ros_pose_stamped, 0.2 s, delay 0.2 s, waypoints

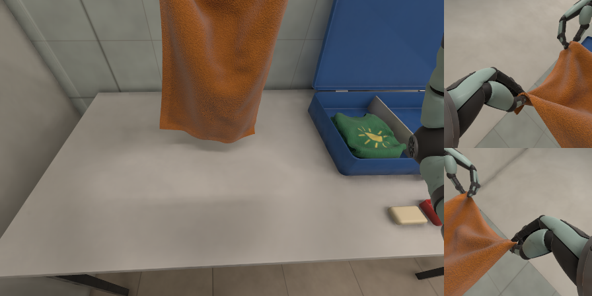R 584 -136 508, 61 42 -67, 55 38 74, 0, tips 12 36 103, 17 50 106, 3 42 103. L 585 69 507, 61 -42 -67, -55 38 -74, 0, tips 13 -37 102, 17 -47 105, 4 -49 104. Base. Head -3 36. Camera 192 -4 508, 66 -4 -75, -5 -100 1
right_pose: {position: {x: 0.5837, y: -0.1362, z: 0.5078}, orientation: {x: 0.424, y: 0.809, z: 0.360, w: 0.188}}
right_gripper: {position: 0.0000}
right_thumb: {thumb_x: 0.0116, thumb_y: 0.0361, thumb_z: 0.1029}
right_index: {index_x: 0.0167, index_y: 0.0501, index_z: 0.1060}
right_middle: {middle_x: 0.0035, middle_y: 0.0423, middle_z: 0.1027}
left_pose: {position: {x: 0.5846, y: 0.0691, z: 0.5069}, orientation: {x: -0.424, y: 0.810, z: -0.360, w: 0.188}}
left_gripper: {position: 0.0000}
left_thumb: {thumb_x: 0.0127, thumb_y: -0.0371, thumb_z: 0.1022}
left_index: {index_x: 0.0172, index_y: -0.0475, index_z: 0.1048}
left_middle: {middle_x: 0.0038, middle_y: -0.0490, middle_z: 0.1044}
base: {forward: 0.0000, left: 0.0000, turn_left: 0.000}
head: {pan: -0.052, tilt: 0.627}

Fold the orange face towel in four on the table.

right_pose: {position: {x: 0.6232, y: -0.1482, z: 0.4978}, orientation: {x: 0.423, y: 0.810, z: 0.360, w: 0.188}}
right_thumb: {thumb_x: 0.0153, thumb_y: 0.0555, thumb_z: 0.0939}
right_index: {index_x: 0.0163, index_y: 0.0318, index_z: 0.0985}
right_middle: {middle_x: 0.0035, middle_y: 0.0408, middle_z: 0.1020}
left_pose: {position: {x: 0.6241, y: 0.0571, z: 0.4969}, orientation: {x: -0.421, y: 0.811, z: -0.361, w: 0.187}}
left_thumb: {thumb_x: 0.0152, thumb_y: -0.0535, thumb_z: 0.0943}
left_index: {index_x: 0.0164, index_y: -0.0340, index_z: 0.0990}
left_middle: {middle_x: 0.0039, middle_y: -0.0437, middle_z: 0.1019}
base: {forward: 0.0000, left: -0.0008, turn_left: 0.000}
head: {pan: -0.040, tilt: 0.636}
